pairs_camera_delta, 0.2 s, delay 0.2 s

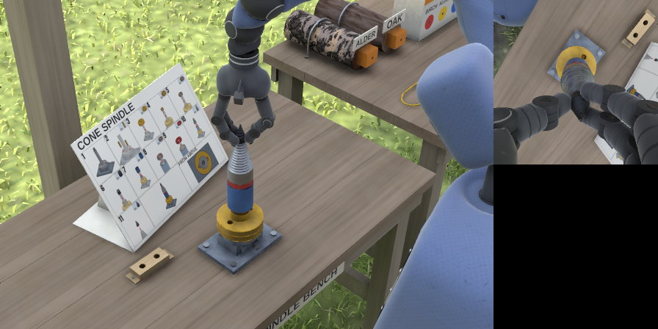R -9 -65 1630, -2 78 62, -98 -13 14, 8, tips 0 -15 175, 15 14 177, -15 15 178. Base. Camera 1297, 1 -78 -62

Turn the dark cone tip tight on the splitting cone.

position x=+0 y=-2 z=-1 rotation rx=-0.1 ry=-2.0 rz=-1.7 grip=+1 thumb thumb_x=+0 thumb_y=-1 thumb_z=+0 index index_x=+0 index_y=+1 index_z=+0 middle middle_x=+0 middle_y=+2 middle_z=+0 | base forward=+0 left=+0 turn_left=+0.0
